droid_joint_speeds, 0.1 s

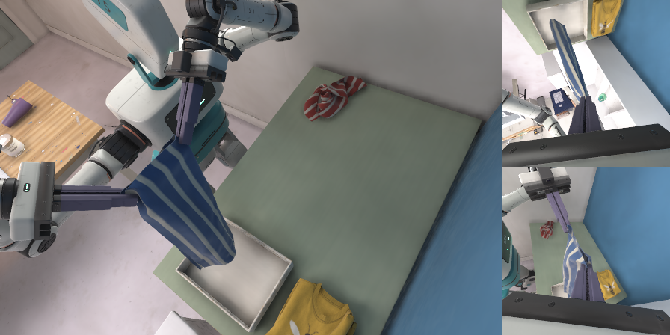R joints 136 68 -70 80 -53 106 -23, 380 -326 554, 46 61 -64, 86 -49 15, 3. L joints 116 8 -54 84 101 -72 -3, 380 -173 551, 22 -82 -52, 96 8 28, 3. Torso joints 302. Base. Camera 770 -321 1004, -43 30 -85, 80 57 -20

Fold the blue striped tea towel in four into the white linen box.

[0.06, 0.09, 0.06, -0.09, -0.12, 0.23, -0.13, 1.00, -0.05, -0.12, -0.03, 0.11, -0.18, 0.23, 0.15, 0.96, 0.000, 0.000, 0.000, 0.00]
